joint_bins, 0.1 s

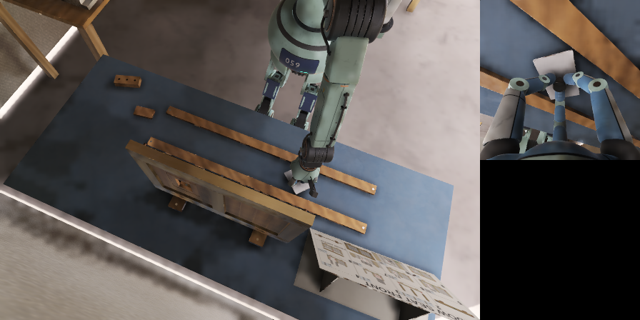R joints -18 56 98 -6 20 109, 463 158 28, 0 0 -100, 8 -100 1, 17, tips 0 -17 146, 13 8 146, -15 8 146. Torso joints 301. Base. Camera 871 76 1026, -36 -13 -92, -39 92 3

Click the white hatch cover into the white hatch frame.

129 122 133 129 128 126 3 128 128 128 128 128 128 128 128 128 128 128 128 128
